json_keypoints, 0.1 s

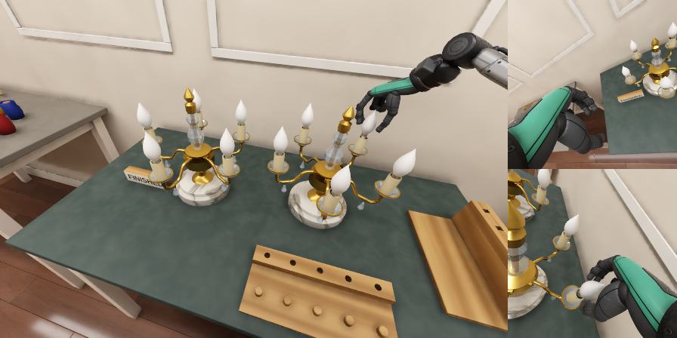R 575 -479 255, -2 2 -100, 94 33 -1, 40, tips 15 19 125, 24 75 125, 7 74 125, -10 41 66, -22 39 59. L 536 326 462, 0 0 -100, -98 21 0, 43, tips 15 -18 124, 24 -76 125, 6 -76 125, -10 -40 66, -21 -39 59. Base. Head -14 32. Camera 155 -22 516, 73 -21 -65, -24 -97 4
{"right": {"points": [577.0, -481.6, 374.7, 546.6, -488.7, 255.0, 603.5, -468.8, 254.5], "thumb": [14.8, 19.3, 124.7], "index": [24.2, 74.8, 125.2], "middle": [6.8, 74.1, 125.1], "ring": [-9.8, 40.6, 65.6], "little": [-21.6, 39.0, 59.4]}, "left": {"points": [536.0, 326.2, 581.9, 504.9, 332.5, 461.9, 567.0, 319.5, 461.9], "thumb": [15.1, -17.6, 124.4], "index": [23.9, -75.9, 125.2], "middle": [6.0, -76.3, 125.1], "ring": [-9.8, -40.4, 65.9], "little": [-21.0, -39.4, 59.3]}, "base": [0.0, 0.0, 0.000], "head": [-0.250, 0.556]}

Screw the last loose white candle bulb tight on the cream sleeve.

{"right": {"points": [576.4, -481.5, 375.3, 554.3, -500.5, 255.0, 596.5, -457.1, 255.6], "thumb": [14.7, 19.4, 124.7], "index": [24.2, 74.9, 125.2], "middle": [6.8, 73.7, 125.1], "ring": [-9.9, 40.7, 65.5], "little": [-21.3, 38.6, 59.5]}, "left": {"points": [536.1, 326.2, 582.1, 505.1, 332.5, 462.1, 567.0, 319.5, 462.1], "thumb": [15.1, -17.8, 124.4], "index": [23.8, -75.5, 125.1], "middle": [5.6, -76.4, 125.1], "ring": [-9.9, -40.4, 65.7], "little": [-21.6, -39.3, 59.4]}, "base": [-0.1, -0.2, 0.000]}
